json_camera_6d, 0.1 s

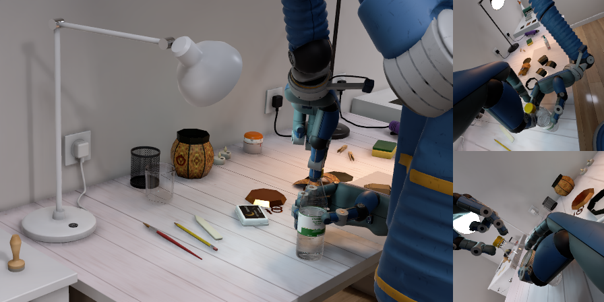R 204 139 1719, -74 17 -65, -67 -29 68, 54, tips 28 35 198, 38 115 200, 7 115 199, -22 113 194. L 201 32 1677, -6 94 32, -21 30 -93, 21, tips 26 -42 198, 28 -108 199, 11 -70 120, -18 -65 107. Camera 1528, 6 -95 -32
{"right": {"position": [0.204, 0.139, 1.719], "rotation": [0.075, -0.944, -0.322, -0.671, -0.286, 0.683], "gripper": 0.054, "thumb": [0.028, 0.035, 0.198], "index": [0.038, 0.115, 0.200], "middle": [0.007, 0.115, 0.199], "ring": [-0.022, 0.113, 0.194]}, "left": {"position": [0.201, 0.032, 1.677], "rotation": [0.975, 0.128, -0.182, -0.213, 0.302, -0.929], "gripper": 0.021, "thumb": [0.026, -0.042, 0.198], "index": [0.028, -0.108, 0.199], "middle": [0.011, -0.070, 0.120], "ring": [-0.018, -0.065, 0.107]}}

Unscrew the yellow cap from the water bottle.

{"right": {"position": [0.204, 0.144, 1.721], "rotation": [0.060, -0.945, -0.321, -0.672, -0.276, 0.687], "gripper": 0.039, "thumb": [0.025, 0.065, 0.190], "index": [0.037, 0.098, 0.196], "middle": [0.008, 0.105, 0.197], "ring": [-0.022, 0.109, 0.193]}, "left": {"position": [0.201, 0.033, 1.677], "rotation": [0.975, 0.127, -0.182, -0.213, 0.302, -0.929], "gripper": 0.019, "thumb": [0.026, -0.044, 0.198], "index": [0.028, -0.106, 0.199], "middle": [0.011, -0.070, 0.120], "ring": [-0.018, -0.065, 0.107]}}
